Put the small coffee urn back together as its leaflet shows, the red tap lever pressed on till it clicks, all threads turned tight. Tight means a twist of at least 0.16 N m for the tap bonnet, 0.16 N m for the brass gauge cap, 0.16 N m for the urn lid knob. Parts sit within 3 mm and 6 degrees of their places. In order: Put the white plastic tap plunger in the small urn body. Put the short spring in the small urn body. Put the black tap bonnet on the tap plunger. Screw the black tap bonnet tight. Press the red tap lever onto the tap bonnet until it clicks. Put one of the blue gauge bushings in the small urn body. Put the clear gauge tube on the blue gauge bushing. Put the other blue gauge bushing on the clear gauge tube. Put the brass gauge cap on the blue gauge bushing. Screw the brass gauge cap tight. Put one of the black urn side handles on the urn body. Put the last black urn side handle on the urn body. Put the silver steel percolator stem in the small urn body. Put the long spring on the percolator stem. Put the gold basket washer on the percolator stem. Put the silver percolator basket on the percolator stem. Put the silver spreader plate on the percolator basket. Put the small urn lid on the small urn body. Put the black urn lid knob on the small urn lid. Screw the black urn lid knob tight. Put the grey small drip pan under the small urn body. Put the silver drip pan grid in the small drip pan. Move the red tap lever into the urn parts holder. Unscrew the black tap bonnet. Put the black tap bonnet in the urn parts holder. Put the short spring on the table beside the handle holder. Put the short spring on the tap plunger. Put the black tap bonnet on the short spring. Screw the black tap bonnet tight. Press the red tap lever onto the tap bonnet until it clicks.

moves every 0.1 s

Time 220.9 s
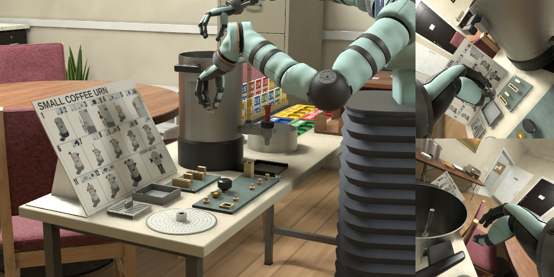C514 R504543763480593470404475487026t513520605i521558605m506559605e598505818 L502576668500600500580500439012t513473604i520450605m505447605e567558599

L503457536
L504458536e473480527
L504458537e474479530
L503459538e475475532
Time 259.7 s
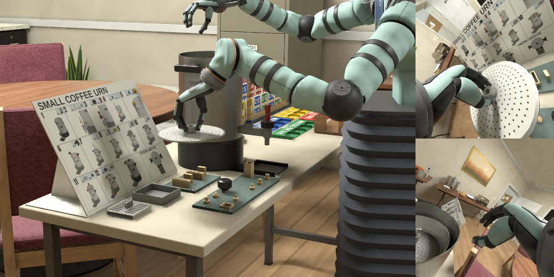C514 R491535758470584454421452463032t513517605i520561605m506561605e586540804 L490584639499600500600501498017t513478604i520447605m505449606e572562597

L506457536
L506457536
L506457536
L506457536
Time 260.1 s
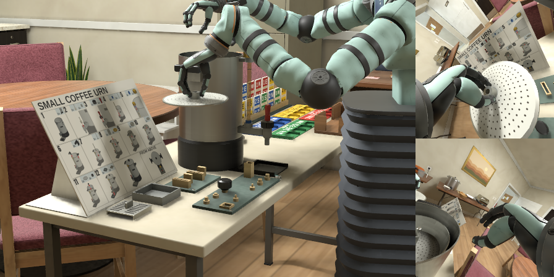C514 R491535758471584454421452463032t513517605i520561605m506561605e586540805 L492566654499600500600501498017t513478604i520447605m505449606e562557606

L506458537
L506461538
L507466542
L508470545
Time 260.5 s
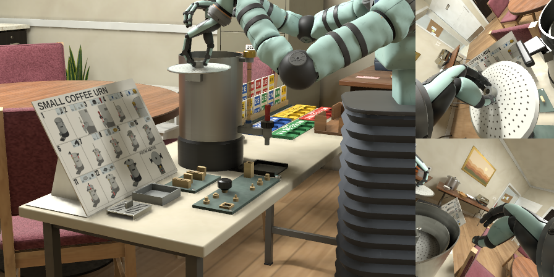C514 R491535758470584454421452463032t513517605i520561605m506561605e586540805 L494549672500600500600500498017t513478604i520447605m505449606e552548620

L508475547e486482540
L508481549
L509487551
L509493552
